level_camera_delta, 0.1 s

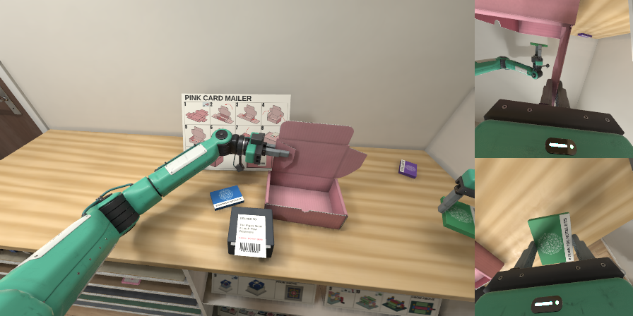R 579 433 287, 0 100 0, 82 0 -58, 72. L 153 387 492, 98 3 -21, 21 -4 98, 8. Base. Camera 555, 0 64 77, 100 0 0

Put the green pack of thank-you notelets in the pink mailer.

R447494513500486500491 L500506500500500502492 B500500500
